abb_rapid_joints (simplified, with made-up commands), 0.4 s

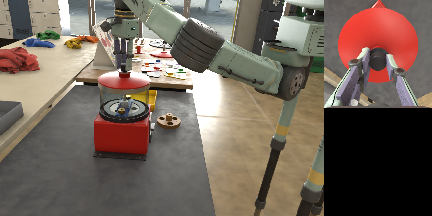R joints -40 108 71 93 -110 -107 75, 712 -83 304, 0 0 -100, -73 69 0, 28. Torso joints 614. Base. Camera 569 794 554, 1 -91 -42, -100 -4 6
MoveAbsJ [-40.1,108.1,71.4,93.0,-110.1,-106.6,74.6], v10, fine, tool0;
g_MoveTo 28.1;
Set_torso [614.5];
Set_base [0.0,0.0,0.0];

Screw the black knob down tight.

MoveAbsJ [-40.0,107.4,71.1,93.1,-109.4,-107.1,125.7], v10, fine, tool0;
g_MoveTo 19.2;
Set_torso [616.3];
